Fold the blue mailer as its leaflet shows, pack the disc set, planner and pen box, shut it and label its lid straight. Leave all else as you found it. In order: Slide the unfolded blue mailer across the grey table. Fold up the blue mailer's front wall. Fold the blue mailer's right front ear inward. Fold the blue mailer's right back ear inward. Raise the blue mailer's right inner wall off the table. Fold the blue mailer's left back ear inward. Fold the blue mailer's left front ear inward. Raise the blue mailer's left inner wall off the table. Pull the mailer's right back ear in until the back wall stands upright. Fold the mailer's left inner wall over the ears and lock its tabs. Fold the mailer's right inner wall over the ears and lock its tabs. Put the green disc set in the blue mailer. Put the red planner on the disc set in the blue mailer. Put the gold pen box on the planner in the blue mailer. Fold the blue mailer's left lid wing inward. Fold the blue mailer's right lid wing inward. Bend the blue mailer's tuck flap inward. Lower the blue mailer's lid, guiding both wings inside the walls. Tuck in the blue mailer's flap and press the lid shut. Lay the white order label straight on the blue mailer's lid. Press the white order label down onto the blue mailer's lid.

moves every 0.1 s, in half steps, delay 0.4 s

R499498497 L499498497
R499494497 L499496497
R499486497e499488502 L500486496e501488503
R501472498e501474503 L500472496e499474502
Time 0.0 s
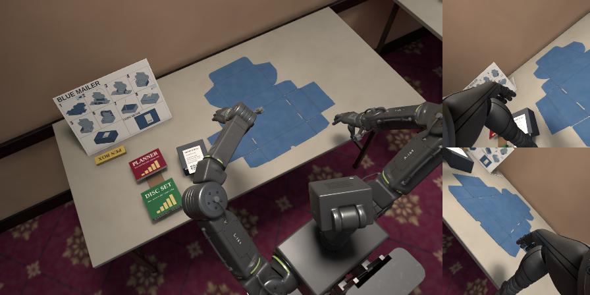C560 R597805436500600500440500580081t513490603i518589604m503590605r489590602l476588586e635705375 L486764421500600500560500420080t513510603i518411604m503410605r489410602l476412586e472715330

R502456496e501458503 L500456496e499458502
R502442496e497446501 L502442496e501448503
R500430496e489434495 L501430498e504442502
R499430497e491434496 L499432497e504442502
R499434497e494438500 L499436497e502444501
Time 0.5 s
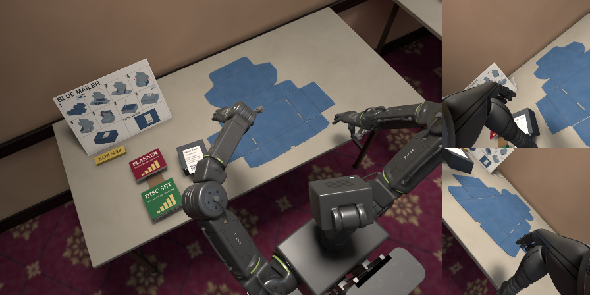C560 R596803436500600500440500580081t513490603i518589604m503590605r489590602l476588586e635703375 L486762421500600500559500420080t513510603i518411604m503410605r489410602l476412586e472714330

R499440497e497442503 L499440497e499444502
R499442497e498444504 L499440497e499444502
R501442498e499444502 L500440496e499444502
R499444497e501446503 L500444496e499446502
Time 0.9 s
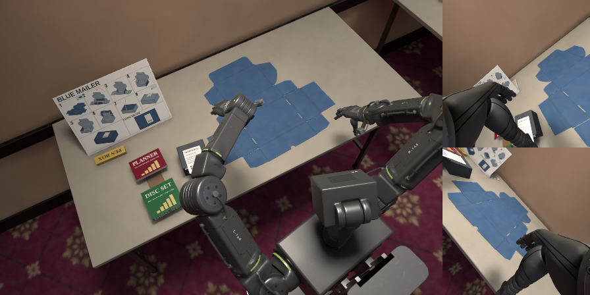C560 R597792436500600500440500580081t513490603i518589604m503590605r489590602l476588586e634691374 L486751421500600500559500420080t513510603i518411604m503410605r489410602l476412586e473702330

R499444497e501446503 L500444496e501446503
R499444497e500446504 L499446497e501446503
R501442498e499444502 L499444497e501444503
R501442498e499444502 L501444498e501444503
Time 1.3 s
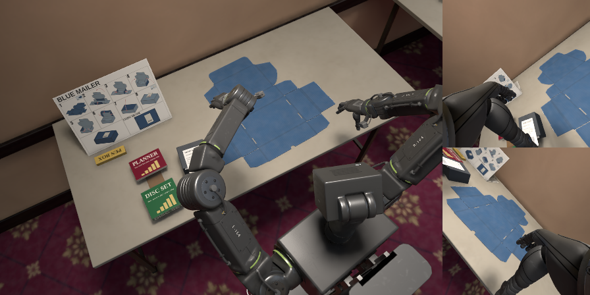C560 R597784436500600500440500580081t513490603i518589604m503590605r489590602l476588586e634684374 L486743421500600500560500420080t513510603i518411604m503410605r489410602l476412586e473696330

R502442496e501444503 L502442496e499446502
R500442496e500444504 L500442496e499444502
R500448496e506448507 L500448496e499444502
R499458497e511458511 L500458496e498450504
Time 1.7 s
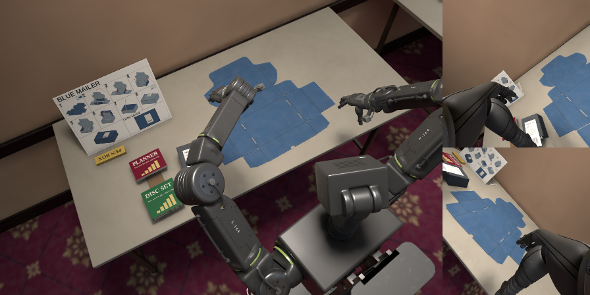C560 R597775436500600500440500580081t513490603i518589604m503590605r489590602l476588586e634675374 L486734421500600500560500420080t513510603i518411604m503410605r489410602l476412586e473687330

R499474497 L499474497
hold
hold
hold
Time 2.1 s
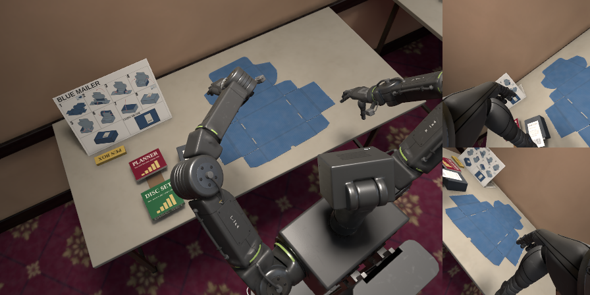C560 R597765436500600500440500580081t513490603i518589604m503590605r489590602l476588586e635665375 L486724421500600500559500420080t513510603i518411604m503410605r489410602l476412586e472676330

L500496496
hold
hold
hold
